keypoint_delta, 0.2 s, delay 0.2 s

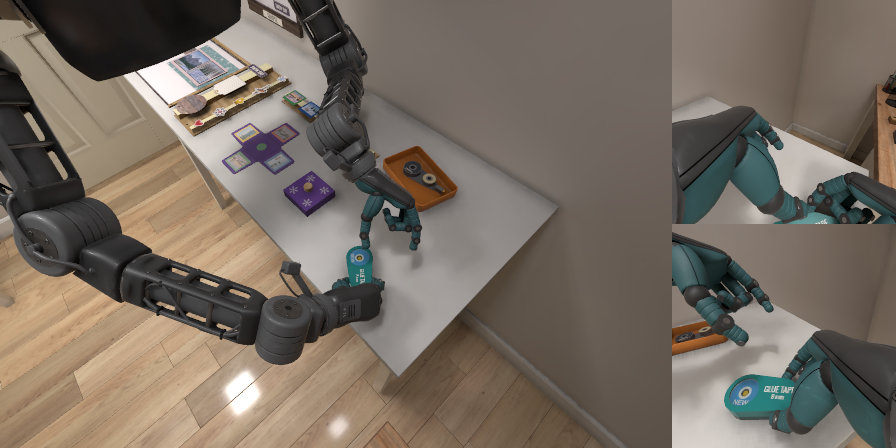R 15 603 260, 6 75 65, 100 -1 -8, 25, tips 12 20 124, 15 73 125, 6 46 63, -10 43 56. L 70 523 299, -5 79 -60, -100 -2 5, 48, tips 15 -4 124, 15 -90 126, 6 -44 74, -10 -40 66. Camera 631, -5 83 55, 100 6 0

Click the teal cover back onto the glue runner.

R500498500515499499485499501t503518497i502481495m500500500r500500499 L527489506505488484496487485t500500500i500500500m500500500r500500501
